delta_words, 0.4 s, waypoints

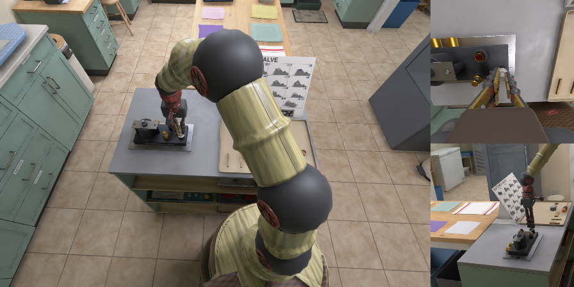R -154 760 525, 0 100 -1, 100 0 -4, 12. Camera 861, 0 86 52, 100 0 0

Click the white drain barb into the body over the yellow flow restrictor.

R up 1 near 1 tipaway 0 open 10
